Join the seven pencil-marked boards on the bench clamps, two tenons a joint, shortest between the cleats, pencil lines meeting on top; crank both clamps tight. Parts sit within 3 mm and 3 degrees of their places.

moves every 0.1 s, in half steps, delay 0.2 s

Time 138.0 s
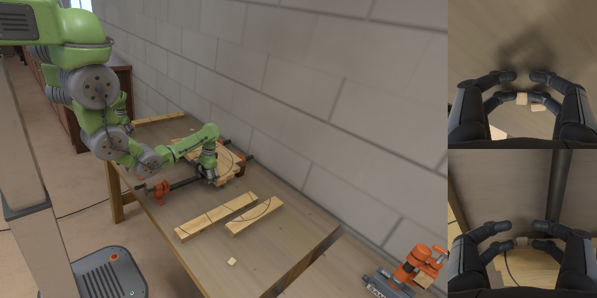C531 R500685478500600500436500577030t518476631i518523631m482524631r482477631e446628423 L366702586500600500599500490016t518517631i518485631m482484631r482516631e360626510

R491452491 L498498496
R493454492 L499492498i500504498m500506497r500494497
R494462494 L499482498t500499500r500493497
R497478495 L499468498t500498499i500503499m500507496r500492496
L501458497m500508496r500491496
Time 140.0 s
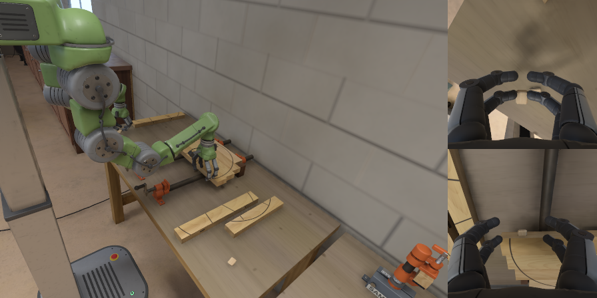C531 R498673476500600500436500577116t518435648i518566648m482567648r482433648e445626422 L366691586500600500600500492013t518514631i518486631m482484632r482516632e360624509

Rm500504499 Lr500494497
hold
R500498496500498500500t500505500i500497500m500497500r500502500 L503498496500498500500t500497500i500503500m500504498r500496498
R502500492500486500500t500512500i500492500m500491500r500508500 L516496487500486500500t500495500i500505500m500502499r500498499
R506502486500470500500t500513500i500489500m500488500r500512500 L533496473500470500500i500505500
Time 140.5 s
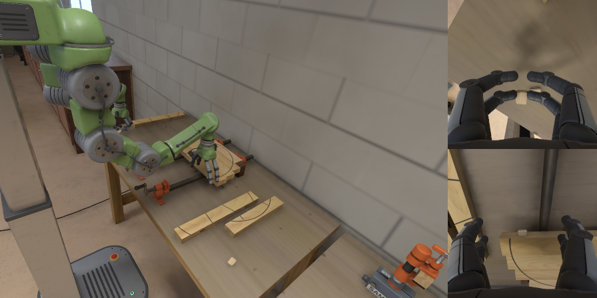C531 R498673476500600500436500577126t518427646i518573647m482573647r482427647e445626422 L366691586500600500600500492011t518513631i518486631m482484632r482516632e360624509

R512502475500452500500t500510500i500489500m500489500r500511500 L552494458500452500500t500496500i500505500r500499499
R515502469500440500500t500506500i500490500m500489500r500511500 L568494450502438499500t500497500i500505500
R518502465500432500500t500504500i500490500m500488500r500511500 L581492443502432499500t500497500i500505500
R519504467500428500500t500504500i500490500m500488500r500511500 L583494439500428500500t500497500
R519504467500426500500t500505500i500489500m500488500r500511500 L581492440498426501500t500500499i500502498m500504498r500497498
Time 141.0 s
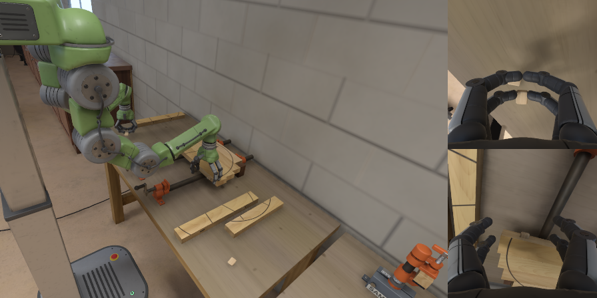C531 R502674470500600500407500536095t518444647i518555647m482552647r482447647e445625420 L382690574500600501591500541000t518507631i518494631m482484632r482516631e364627500

R517504468500426500500t500507500i500489500m500495500r500510500 L581494440499426498500t500500498i500503497m500505497r500495498
R517502468500426500500t500508500i500496500m500495500r500504500 L582494442499426498500
R517502468500426500500t500509500i500496500m500497500r500504500 L581496440499426498500
R518502465500426500500t500498500m500497500 L581492440499426498500i500502499
R518504465500426500500t500501500i500490499m500490499r500510499 L581492440499426498500
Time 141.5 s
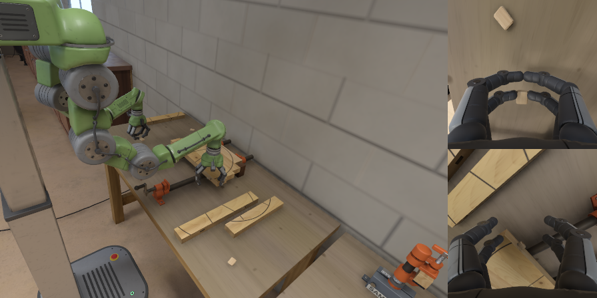C531 R506675463500600500403500477075t518454647i518545647m482543647r482456647e445624417 L402688561500600501552500585000t518508630i518494630m482484631r482516631e367630492

R519504467500426500500t500502500i500498500m500499500r500501500 L581494440499424498500
R517504468500428500500t500505500 L582494442499424498500
R517502468499426498500t500501500i500501500m500502500r500498500 L582494442499426498500
R517502468499426498500t500502500i500502500m500502500r500498500 L581492443499426498500
R517506468500426500500 L578494442499428498500
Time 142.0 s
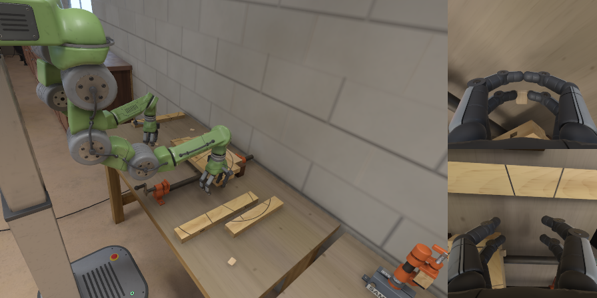C531 R511676454500600500437500422068t518456647i518541647m482541647r482460647e446622414 L424687545499600501488499599000t518508630i518494630m482484631r482516631e371631489

R517510468500426500500 L574494447499432498500
R516512466500426500500 L560494456499444498500
R517514468500426500500 L544496467499458498500
R517516468500428500500 L522498481499478498500
R517516468500428500500 L506498494
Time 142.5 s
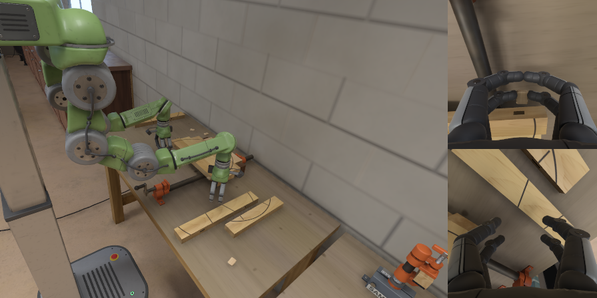C531 R516679446499600500499500400068t518458647i518542647m482542647r482459647e447620412 L441686533499600500439499579000t518508630i518494630m482484631r482516631e378631489

R515514469502428499500
R514514472501432497500
R510512476499444498500
R508508482500460500500
R504502491500478500500
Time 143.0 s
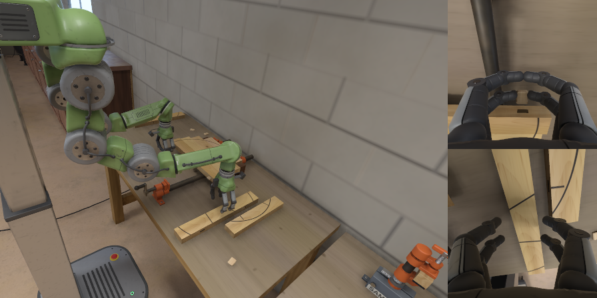C531 R520683439500600500556500417068t518458647i518542647m482542647r482459647e448620410 L442686532500600500436500577000t518508630i518494630m482484631r482516631e379631489

R501500497
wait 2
R497498499
hold
R497498499
R496498500 L496500502
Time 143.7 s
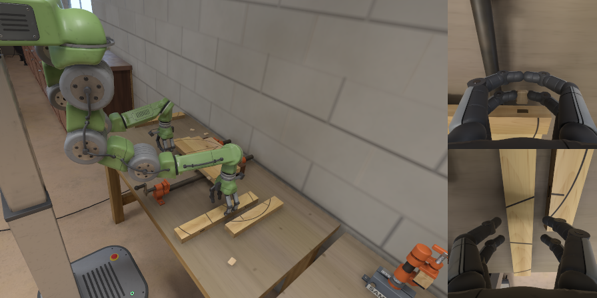C531 R521684438500600500564500423068t518458647i518542647m482542647r482459647e449619410 L442686532500600500436500577000t518508630i518494630m482484631r482516631e378631489

hold
hold
L497498499
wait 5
R496512502 L508500507
R497526504 L517500516
